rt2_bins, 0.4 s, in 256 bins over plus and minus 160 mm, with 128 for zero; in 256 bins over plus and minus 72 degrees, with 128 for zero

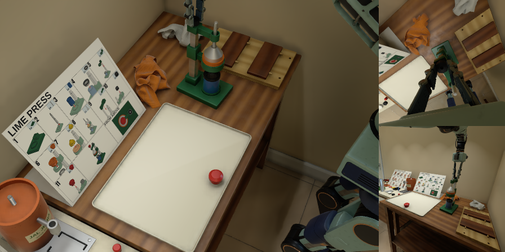R 695 0 302, 0 0 -100, -10 -100 0, 29. Base. Camera 34 836 1100, 39 -48 -78, -77 -64 1

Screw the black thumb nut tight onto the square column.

0 129 128 128 128 128 104 216 128 128 128
